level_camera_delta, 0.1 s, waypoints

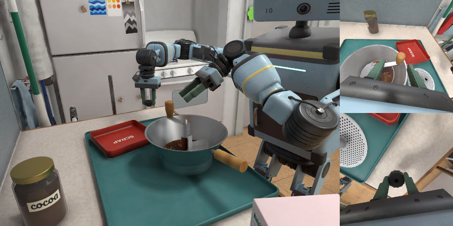R -110 364 1046, -1 100 0, -96 -1 27, 39. L 44 237 737, -80 58 -18, -17 7 98, 60. Base. Camera 439, -1 37 93, 100 3 0

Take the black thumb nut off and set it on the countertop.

R500526500499515500461 L491500516507493501500 B500501500
